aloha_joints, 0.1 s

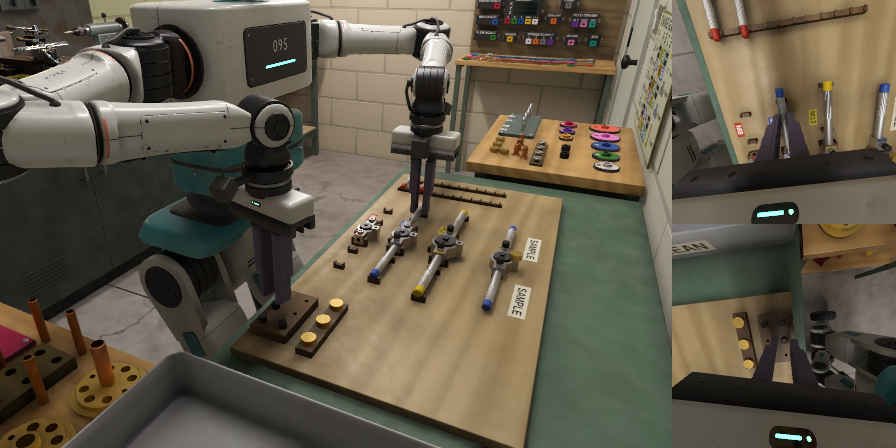R joints 85 75 -95 138 -98 85 -13, 298 -279 64, 0 0 -100, -97 24 0, 23. L joints 89 39 -99 115 -95 82 -12, 393 137 51, 0 0 -100, 100 2 0, 13. Torso joints 360. Base. Camera 656 -789 483, -40 80 -45, 89 45 0
[1.548, 0.681, -1.726, 2.005, -1.659, 1.423, -0.216, 0.10, 1.477, 1.316, -1.650, 2.415, -1.715, 1.478, -0.218, 0.18, 0.360, 0.000, 0.000, 0.000]

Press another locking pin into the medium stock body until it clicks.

[1.543, 0.681, -1.729, 2.004, -1.665, 1.419, -0.215, 0.06, 1.469, 1.315, -1.654, 2.414, -1.726, 1.471, -0.217, 0.18, 0.360, 0.000, 0.000, 0.000]
